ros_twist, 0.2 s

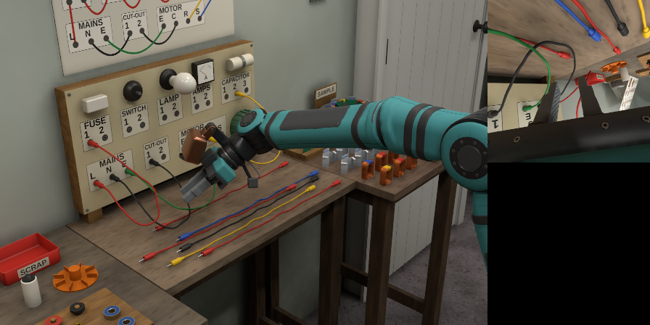R 886 -241 87, 66 44 -61, -56 83 -1, 28. Base. Camera 294 852 723, 34 -84 -41, -93 -37 -3

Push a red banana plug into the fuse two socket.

twist: {linear: {x: 0.010, y: -0.002, z: 0.002}, angular: {x: 0.00, y: 0.00, z: 0.00}}
gripper: {position: 0.028}
cmd_vel: {linear: {x: 0.000, y: 0.000}, angular: {z: 0.00}}
